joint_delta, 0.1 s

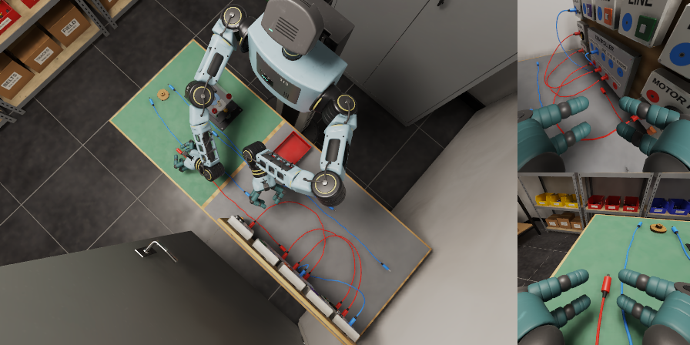R joints 79 -7 -127 50 64 -104 -128, 539 -174 900, 18 -87 -47, -98 -21 0, 32, tips 19 -24 109, 19 24 109, -19 24 110, -19 -25 109. L joints 107 35 -125 124 55 -115 -123, 450 278 1043, 44 77 -47, 87 -50 0, 33, tips 19 24 109, 19 -24 109, -19 -24 109, -19 24 110. Torso joints 751. Base. Camera 513 276 2213, -11 -10 -99, -68 74 0

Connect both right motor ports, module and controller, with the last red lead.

R496507497500497507500493t500505500i500495500m500495500r500505500 Li500500500m500500500r500500500 B500500500
